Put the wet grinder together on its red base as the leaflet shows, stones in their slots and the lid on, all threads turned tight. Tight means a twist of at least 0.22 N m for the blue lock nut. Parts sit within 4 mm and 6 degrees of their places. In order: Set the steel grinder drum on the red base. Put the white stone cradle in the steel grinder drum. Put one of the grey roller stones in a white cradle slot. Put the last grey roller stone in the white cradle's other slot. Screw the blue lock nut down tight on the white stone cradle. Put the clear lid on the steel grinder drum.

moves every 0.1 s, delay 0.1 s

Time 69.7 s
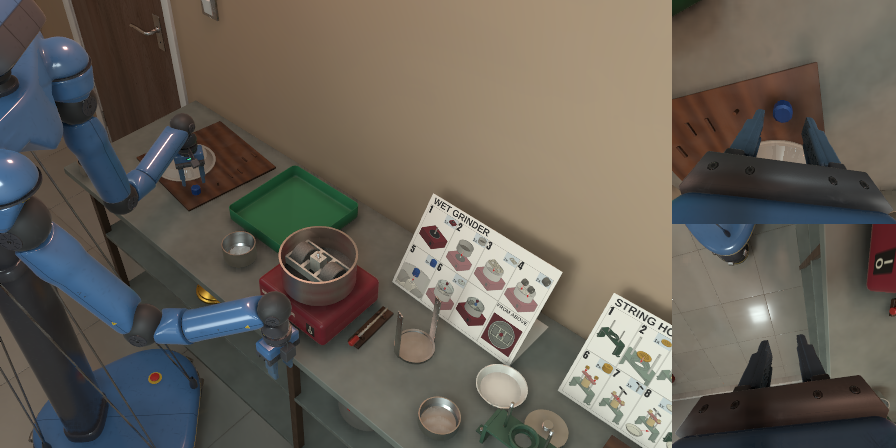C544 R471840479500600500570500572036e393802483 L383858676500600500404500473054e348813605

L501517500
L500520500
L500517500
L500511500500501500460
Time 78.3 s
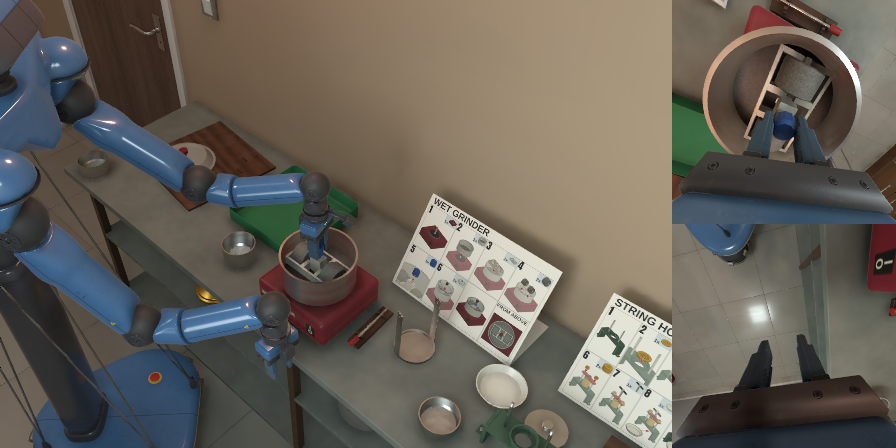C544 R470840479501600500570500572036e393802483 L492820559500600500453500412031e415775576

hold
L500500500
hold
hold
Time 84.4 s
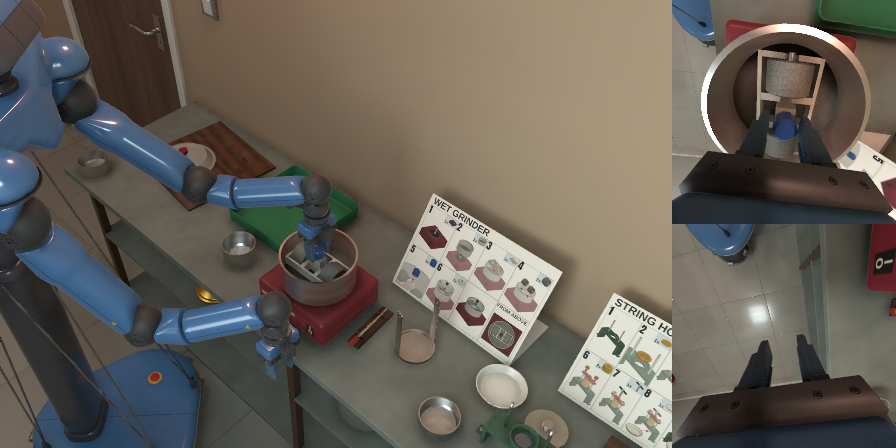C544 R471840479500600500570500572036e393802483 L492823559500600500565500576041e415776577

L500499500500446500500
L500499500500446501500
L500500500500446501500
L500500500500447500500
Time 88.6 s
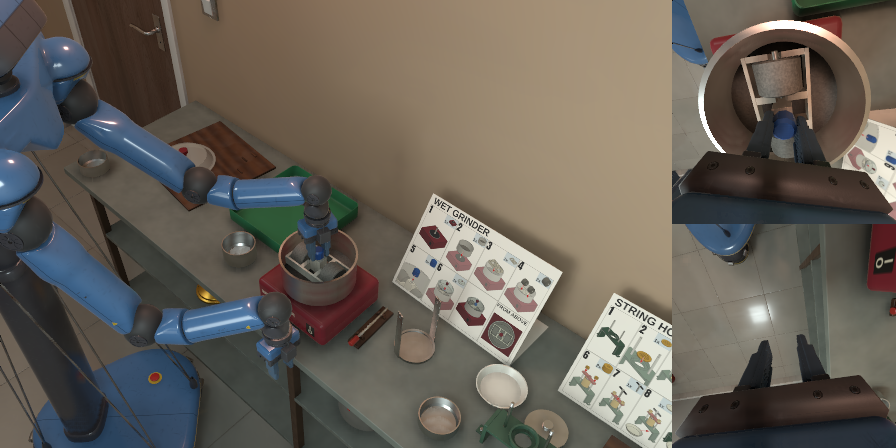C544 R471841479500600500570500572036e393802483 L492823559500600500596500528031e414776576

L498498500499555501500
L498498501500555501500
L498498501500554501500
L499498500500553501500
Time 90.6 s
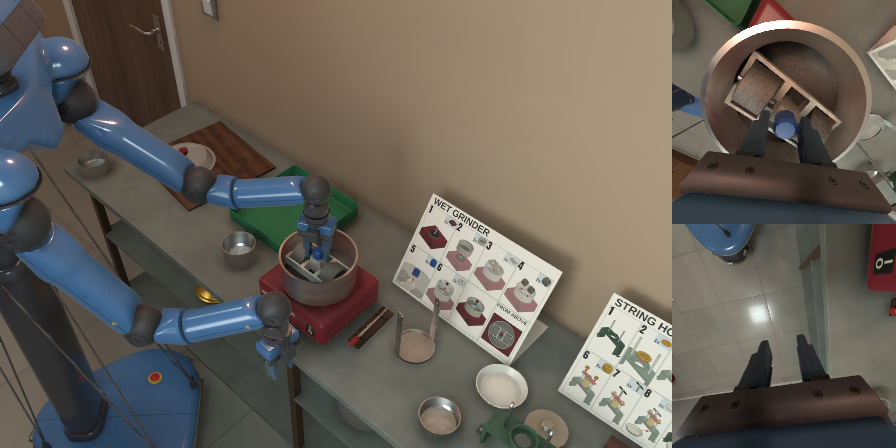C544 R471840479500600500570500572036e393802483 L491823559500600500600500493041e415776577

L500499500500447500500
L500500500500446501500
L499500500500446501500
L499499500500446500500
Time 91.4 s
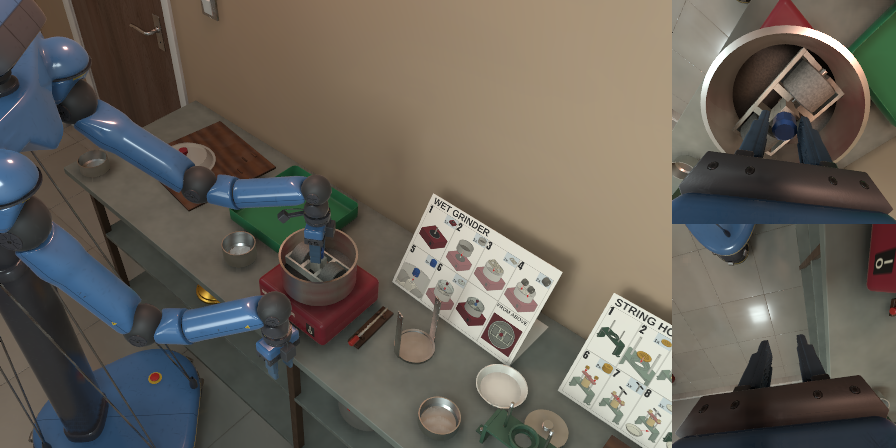C544 R471840479500600500570500572036e393802483 L492823559500600500498500600041e415776577

L500499500500446500500
L500500500500446500500
L500500500500446500500
L499500500500446500500
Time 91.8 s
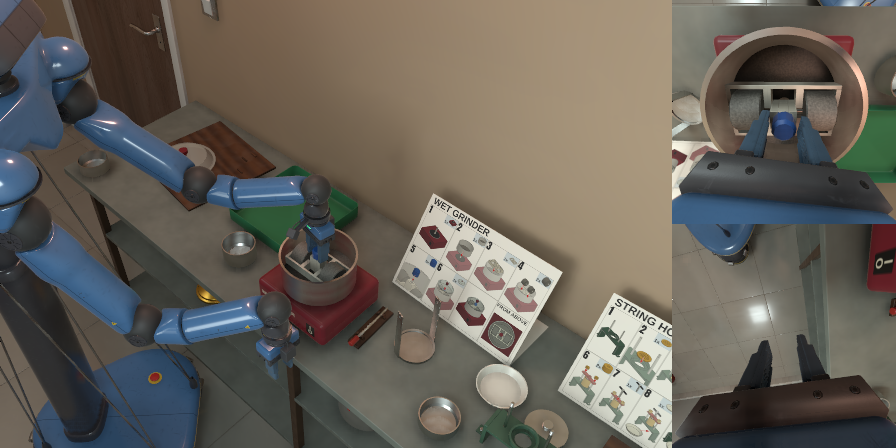C544 R471840479500600500570500572036e393802483 L492823559500600500433500574041e415776577

L499500500500446500500
L500499500500447500500
L500499500500447500500
L500500500500446500500
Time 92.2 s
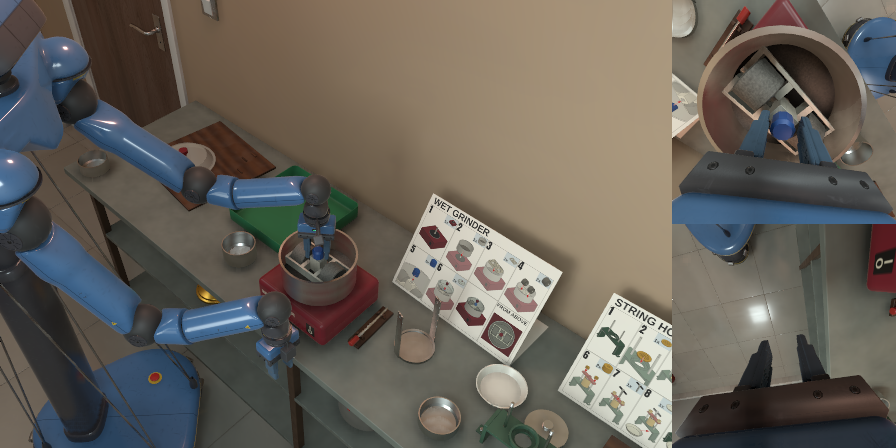C544 R471840479500600500570500572036e393802483 L492823559500600500400500490041e415776577

L500500500500446501500
L500499500500448501500
L500499500500453500460
L499500500500470500500
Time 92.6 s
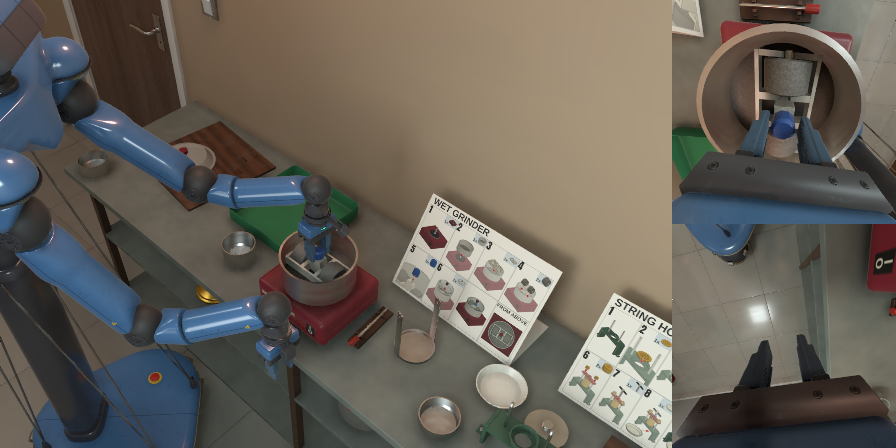C544 R471840479500600500570500572036e393802483 L492823559499600499438499421041e415775577

L499500500500487500500
hold
hold
hold
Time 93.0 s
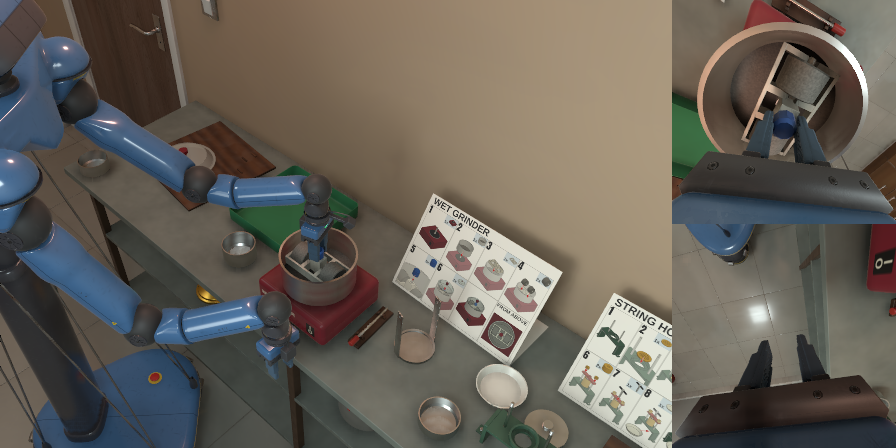C544 R471840479500600500570500572036e393802483 L492823559499600499455499411031e415776577

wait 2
L499500499500524500500
L499500499500547500500
L499500499500554500500
L499499499500554499500
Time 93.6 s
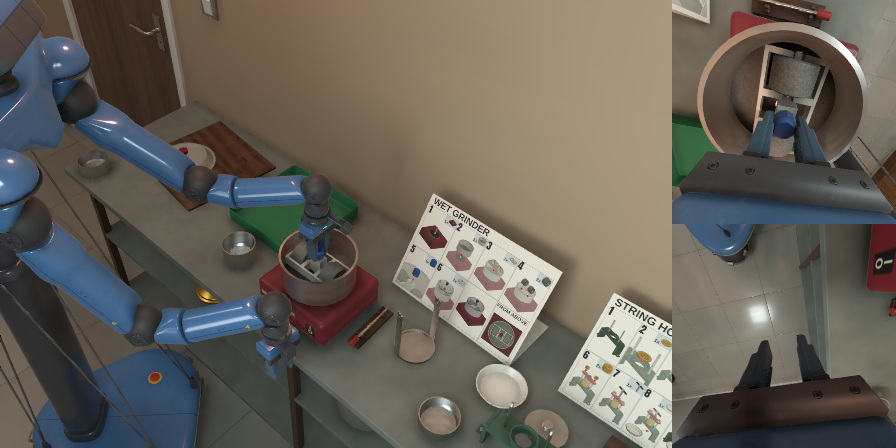C544 R471840479500600500570500572036e393802483 L492823559499600500428499431031e415775577

L499499499499555499500
L499499499499555500500
L498499499499555500500
L498499498499555500500
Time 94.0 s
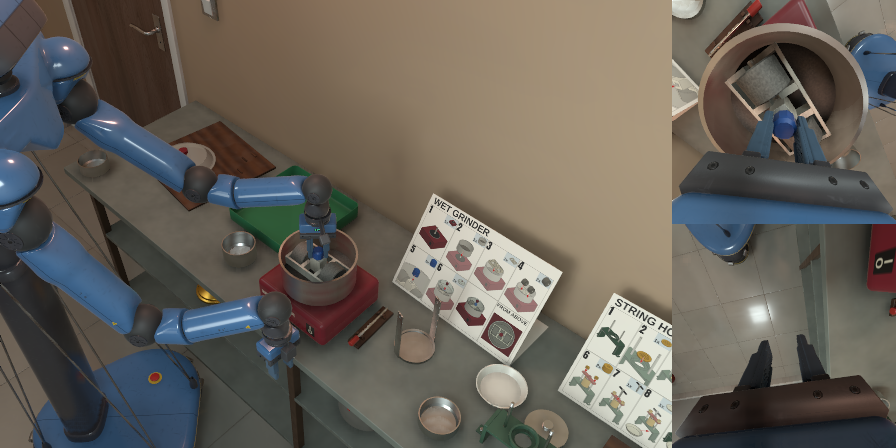C544 R471840479500600500570500572036e393802483 L492823559499600500401499517031e415775577

L498499498499555500500
L498499499499555500500
L498499499499554500500
L498499499499554500500
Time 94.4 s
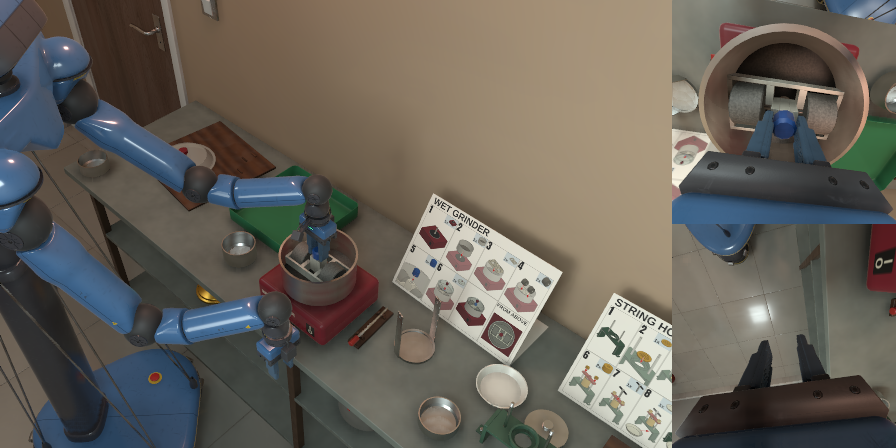C544 R471840479500600500570500572036e393802483 L492823559499600500446499584031e415775576

L498499499499555500500
L498499499499555500500
L498499499499555500500
L498499499499554501500
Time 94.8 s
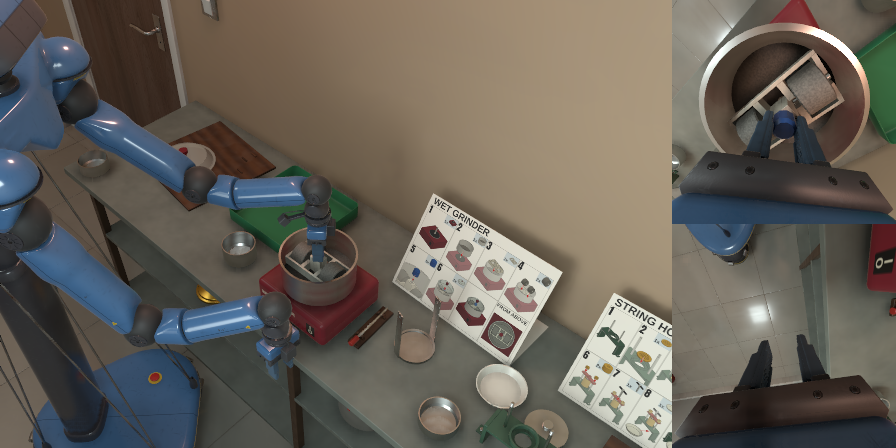C544 R471840479500600500570500572036e393802483 L492823559500600501526499597031e415776576

L498499499499554501500
L498499500499555501500
L498499500499555501500
L498499500499554501500
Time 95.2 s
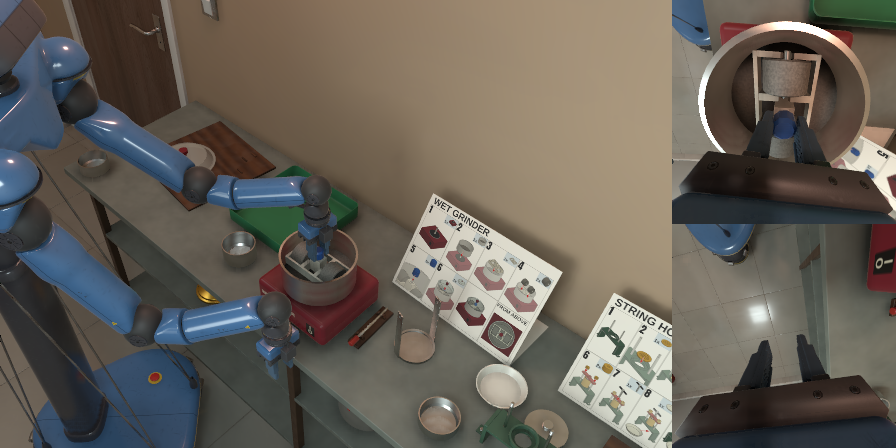C544 R471840479500600500570500572036e393802483 L492823559500600500583500555031e415776576

L498499500499554501500
L498499500499555501500
L498499500499555501500
L498499500500554501500
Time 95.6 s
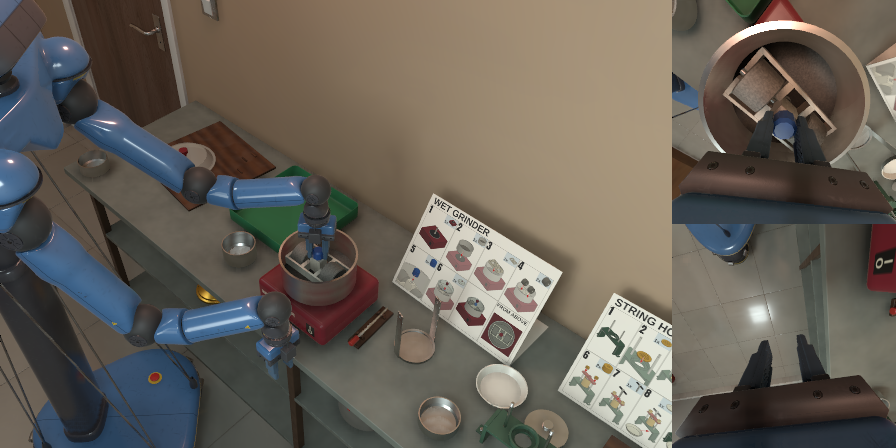C544 R471840479500600500570500572036e393802483 L492823559500600500597500476031e414776577

L498499500500554501500
L499499500500554501500
L499499500500554501500
L499498500500550500510
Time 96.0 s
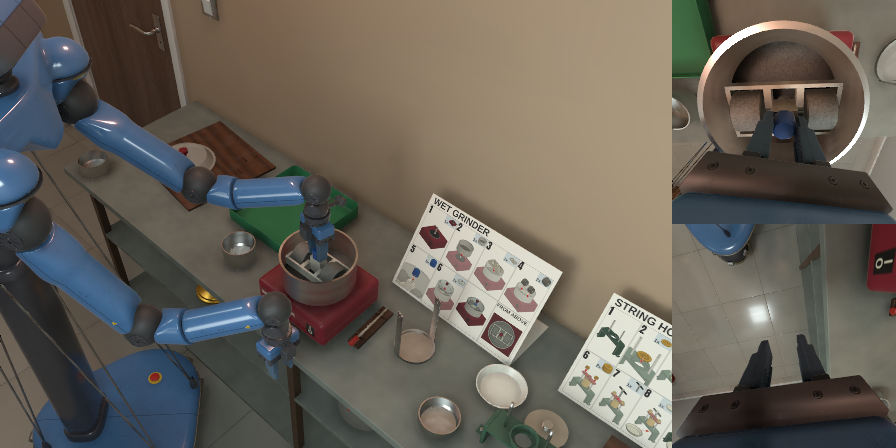C544 R471840479500600500570500572036e393802483 L492823559500600500538500408031e415776577

L499498500500531500509
hold
hold
hold
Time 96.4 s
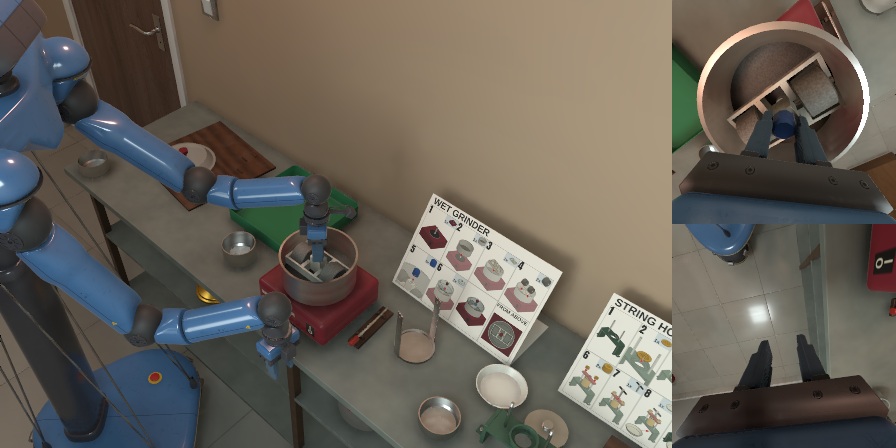C544 R471840479500600500570500572036e393802483 L492823559500600499501499400040e414776577

hold
L500501500500497501500
L500500500500479501500
L500499500500459500500
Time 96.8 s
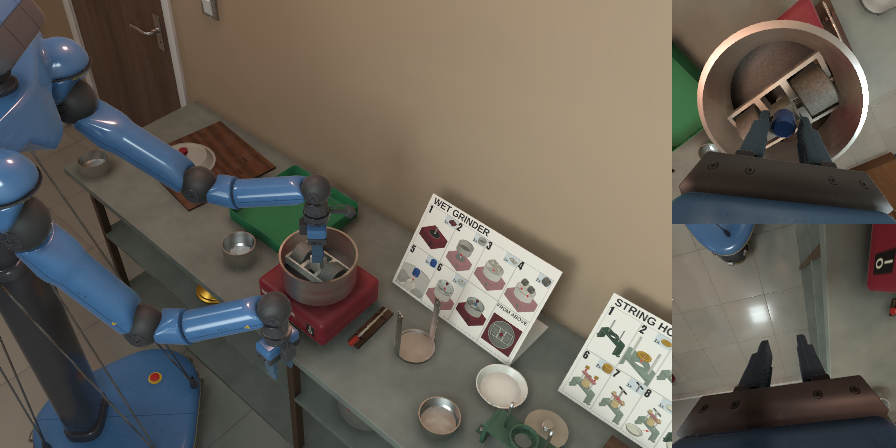C544 R471840479500600500570500572036e393802483 L491823559499600499508500400040e415775577

L499499500500451500500
L499500500501450500500
L500500500501450500500
L500500500500450500500
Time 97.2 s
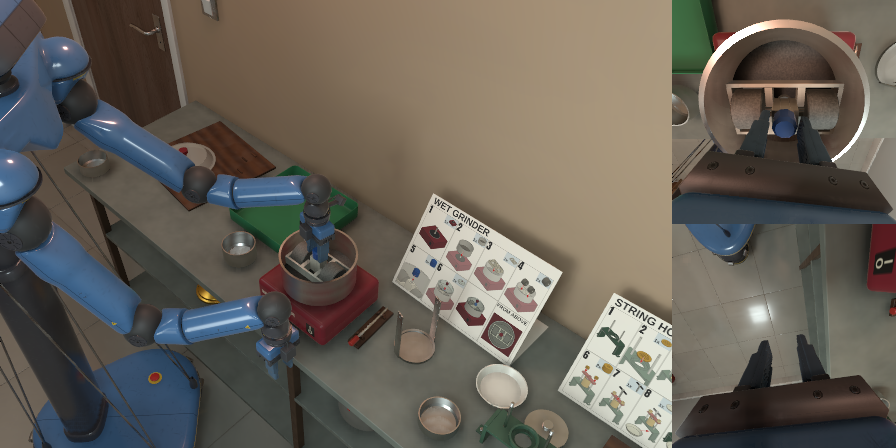C544 R471840479500600500570500572036e393802483 L491823559499600500566500425040e415776577

L500500500500450500500
L500500500500450500500
L500499500500450500500
L499499500500449501500
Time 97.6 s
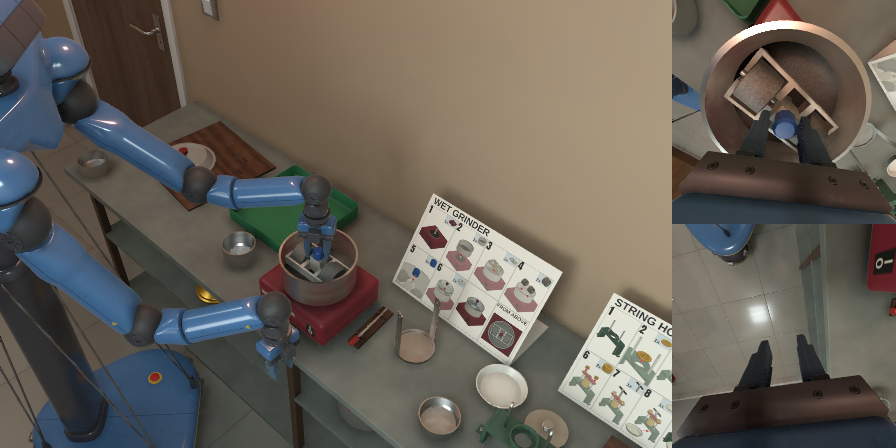C544 R471840479500600500570500572036e393802483 L492823559500600500600500493040e415776577

L499499500500449501500
L500500500500450500500
L500500500501450500500
L500500500501450501500
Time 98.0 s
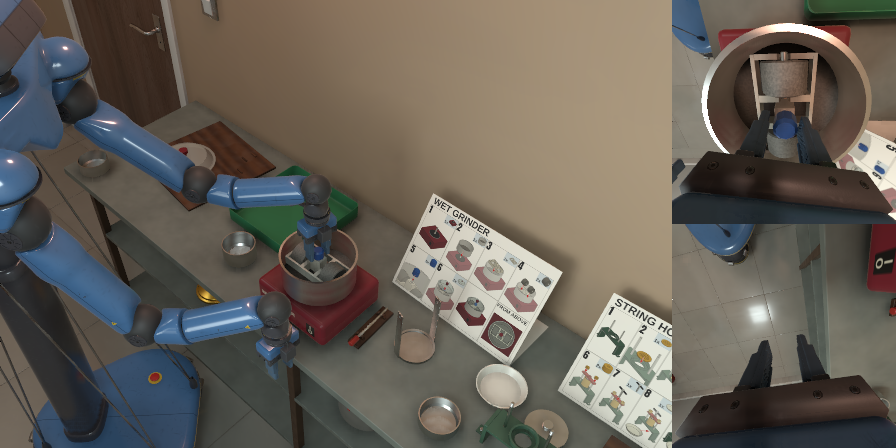C544 R471840479500600500570500572036e393802483 L492823559500600499570501572040e415776577

L500499500500450500500
L499499500500450500500
L499500500500450500500
L500500500500449500500
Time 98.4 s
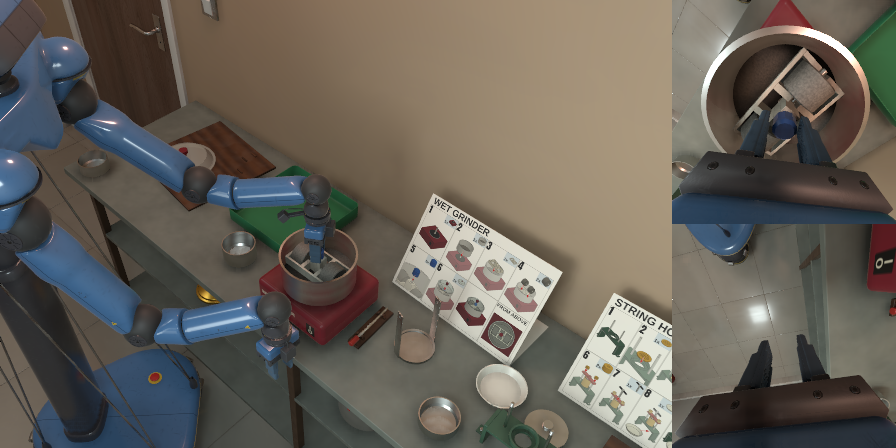C544 R471840479500600500570500572036e393802483 L491823559499600500509500600040e415776577

L500500500500449500500
L500499500500450500500
L500499500500450500500
L499500500500450500500
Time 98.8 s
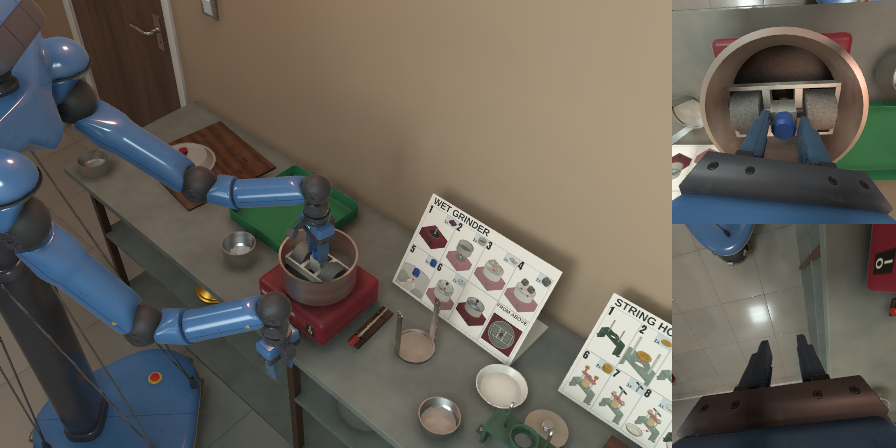C544 R471840479500600500570500572036e393802483 L492823559500600500437500577040e415776577

L499500500500452500500
L500500500500456501460
L500499500500471501500
L500499500500488500500
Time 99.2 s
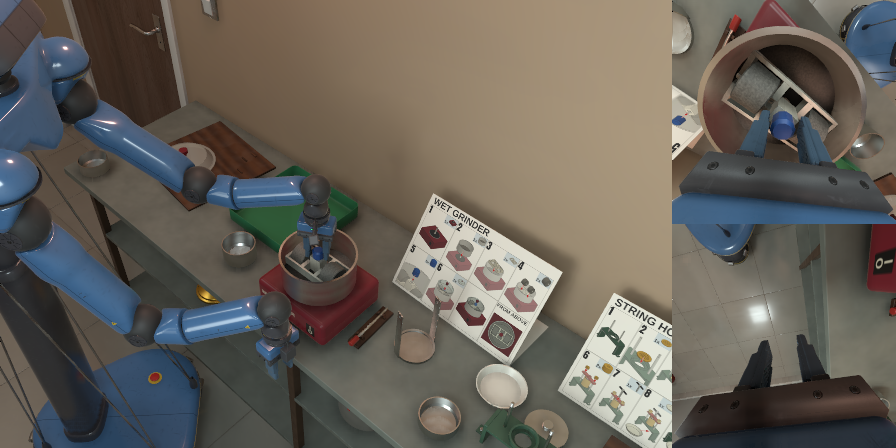C544 R471840479500600500570500572036e393802483 L492823559499600499401499510040e415775577

hold
hold
hold
hold
L498500500500520500500
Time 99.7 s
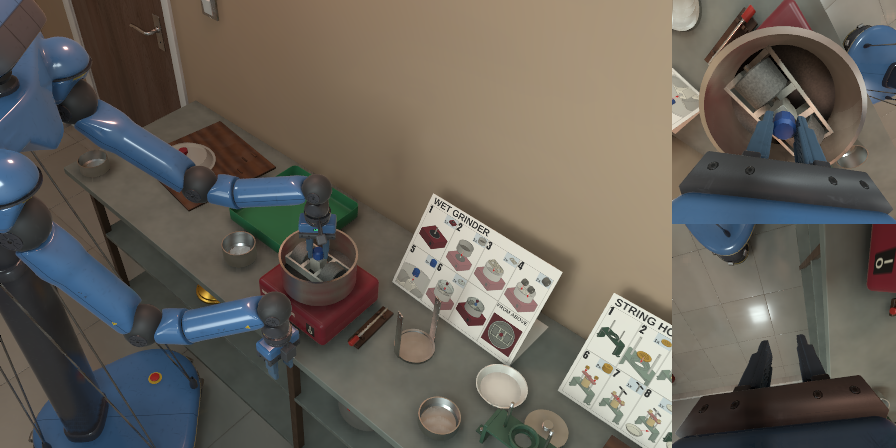C544 R471840479500600500570500572036e393802483 L492823559499600499400499505031e415775577

L498500500500540500500
L499500500500547500500
L499500500500548500500
L499500500500548500500
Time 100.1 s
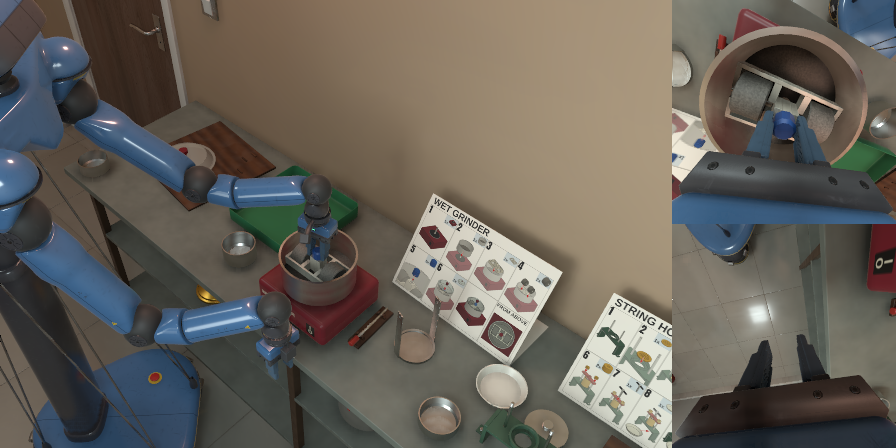C544 R471840479500600500570500572036e393802483 L492823559499600500424499565031e415775577

L499500500499548500500
L499500500499547499500
L499500500499545499500
L499500500499537500500
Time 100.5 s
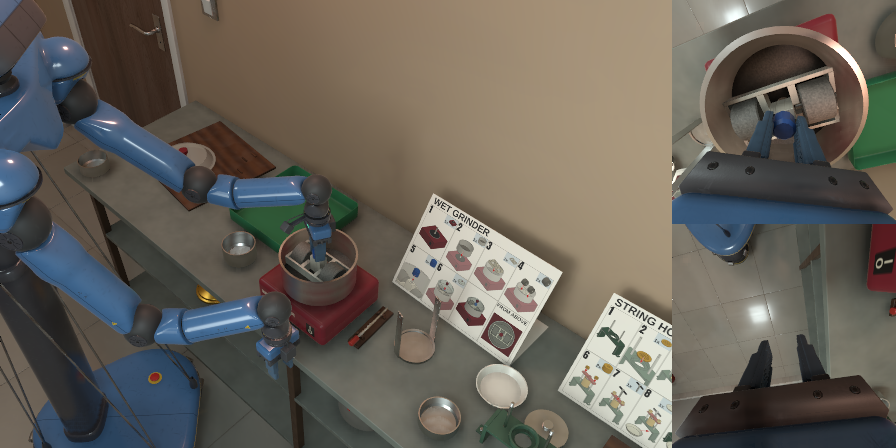C544 R471840479500600500570500572036e393802483 L492823559499600500485500599031e415776577

L499500500499527500500
L499500499499522500500
L499500499499522500500
L499500499499522500500
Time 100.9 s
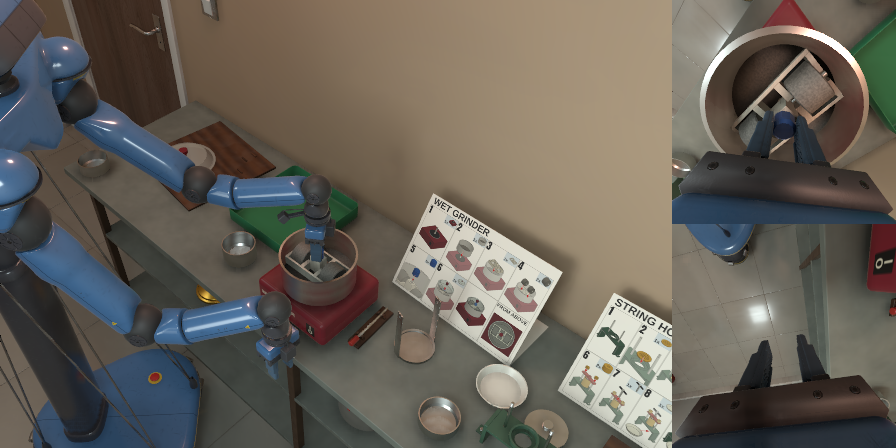C544 R471840479500600500570500572036e393802483 L492823559499600500523500597031e415776577

L500500499499521500500
L500500499500513500500
L500500499500505500500
hold
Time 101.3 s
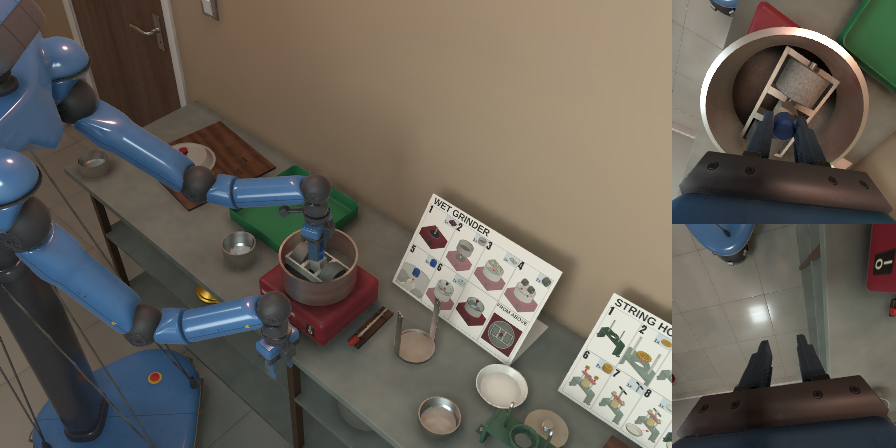C544 R471840479500600500570500572036e393802483 L491823559499600500540500592031e415776577

hold
L501500499500502500514
hold
hold
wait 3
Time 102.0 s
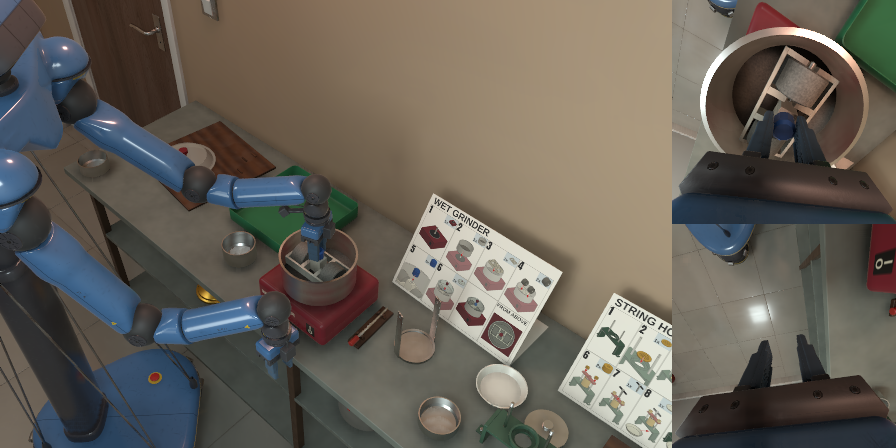C544 R470840479500600500570500572036e393802483 L491823559499600500541500591030e415776577

hold
L500499499
L500496500499500498500
L500490500499500496500
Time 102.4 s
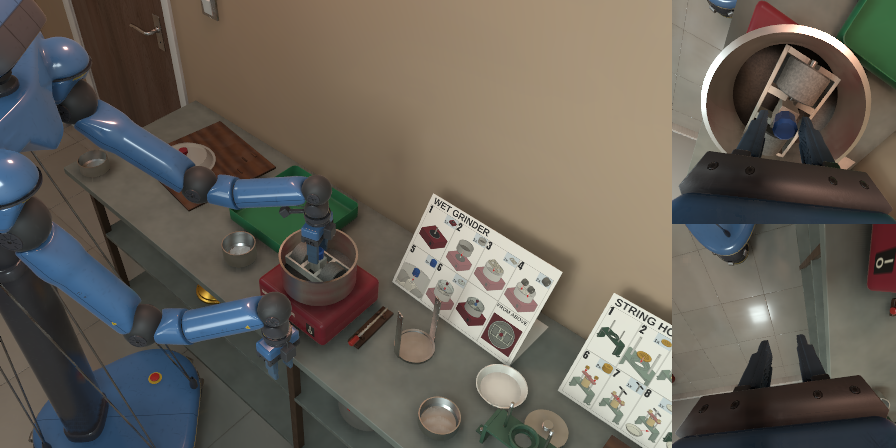C544 R471840479500600500570500572036e393802483 L492823559499600500542500591044e415775576

L498483504498499494500
L494476510498499493500
L486480520498498492512
L477492530498497491500
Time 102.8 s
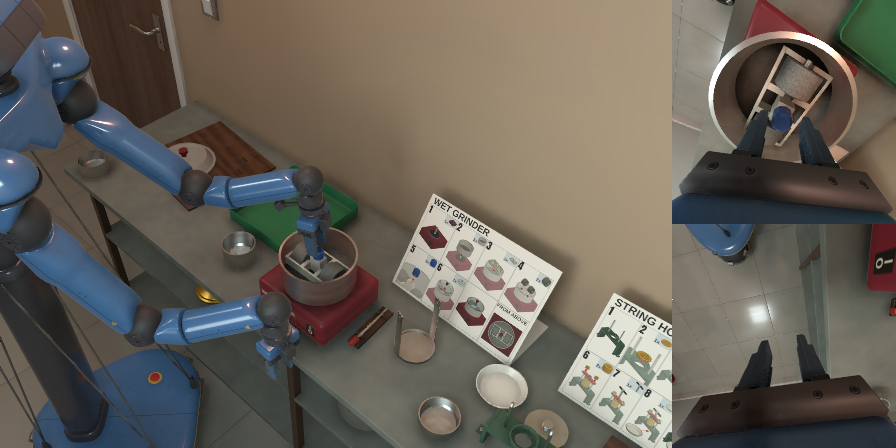C544 R471840479500600500570500572036e393802483 L491816561508600497541499591044e411781578

L471502538498497490500
L469505541499497490500
L469506542499496492500
L469506541500496494500
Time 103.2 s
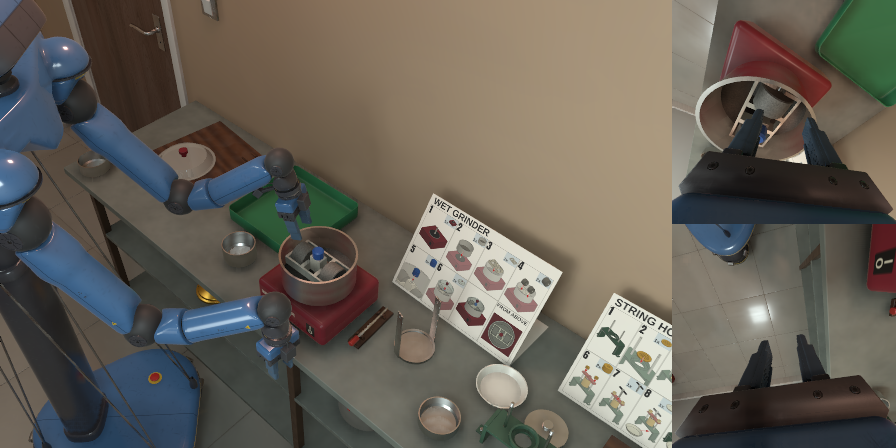C544 R471840479500600500570500572036e393802483 L479814576523597495536496593056e396796587

L469506541500496495500
L468507541501496496500
L468507542501496497500
L468506542501496498500
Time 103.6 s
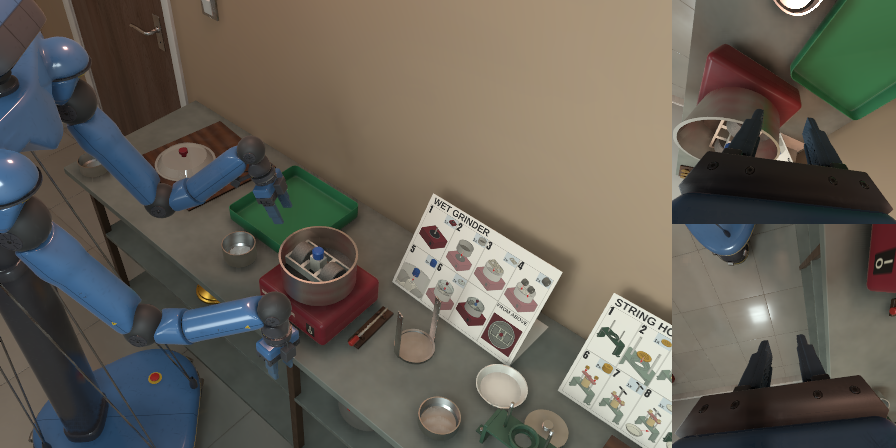C544 R471840479500600500570500572036e393802483 L463817596533595497530493595056e376807596

L467506541501496499500
L467506541501496500500
L467506541501496500500
L467506541501496500500
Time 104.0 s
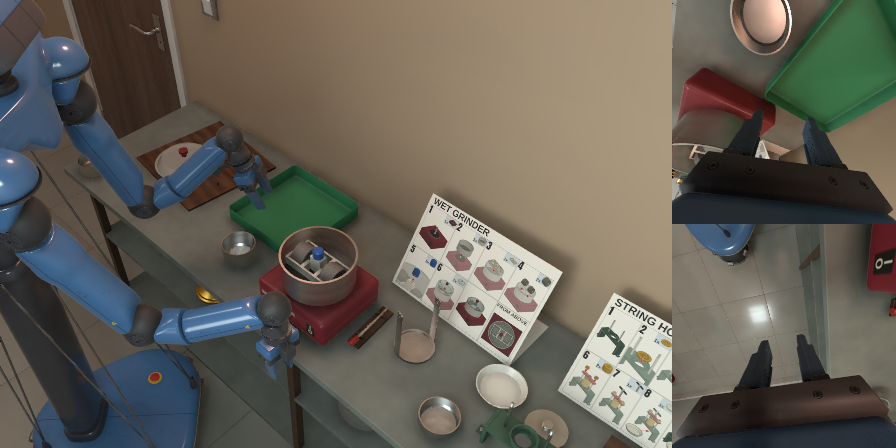C544 R471840479500600500570500572036e393802483 L448820615535594500524491597056e363811599

L468506541501496500500
L468506541501496499500
L467506541501497500500
L467506541501497501500
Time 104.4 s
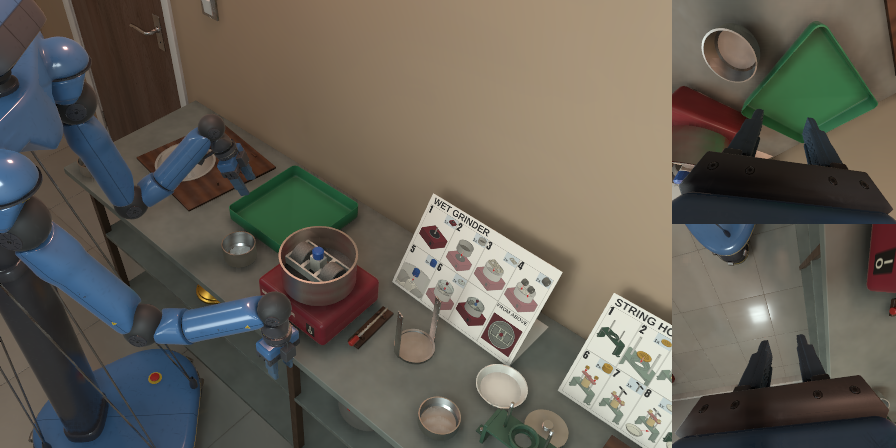C544 R471840479500600500570500572036e393802483 L434823633536593503518490598056e354813600

L467506541500496501500
L467506541500496501500
L467506541500496500500
L467506541500496499500
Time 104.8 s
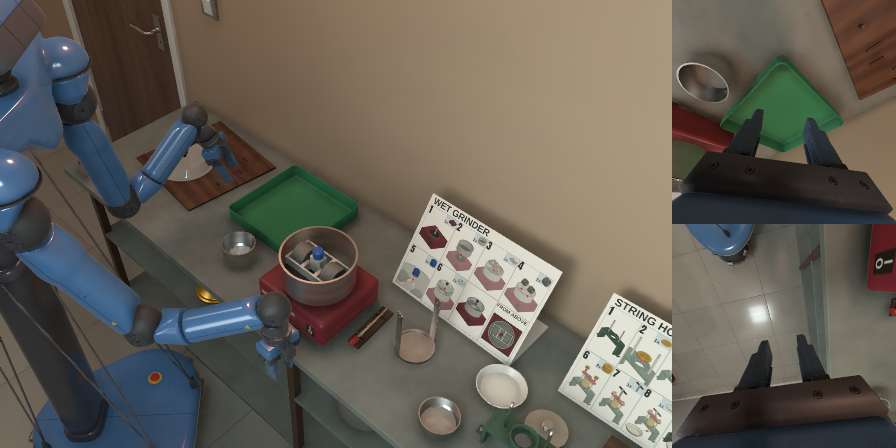C544 R471840479500600500570500572036e393802483 L419825652535594504513491599056e351813602

L467506541500496500500
L468506541500497500500
L468506541499497500500
L468505541500496500500
